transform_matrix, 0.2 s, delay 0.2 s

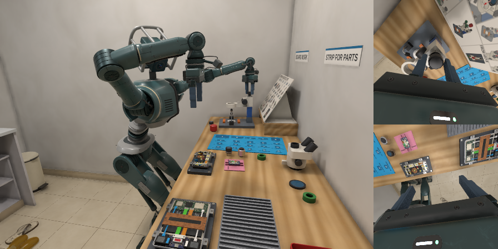R 336 -343 332, 0 0 -100, 0 -100 0, 110. L 561 461 240, 2 0 -100, 64 -77 1, 42. Base. Camera 493 -1130 484, -23 93 -29, 97 23 -5
right matrix: 1.000 0.000 0.000 0.336 0.000 -1.000 0.000 -0.343 0.000 0.000 -1.000 0.332; gripper: 0.110
left matrix: 0.768 0.640 0.022 0.561 0.641 -0.768 0.003 0.461 0.019 0.012 -1.000 0.240; gripper: 0.042
base: 0.000 0.000 0.000

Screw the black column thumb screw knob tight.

right matrix: 1.000 0.000 0.000 0.337 0.000 -1.000 0.000 -0.343 0.000 0.000 -1.000 0.332
left matrix: 0.027 0.999 0.018 0.561 1.000 -0.027 0.006 0.461 0.007 0.018 -1.000 0.239
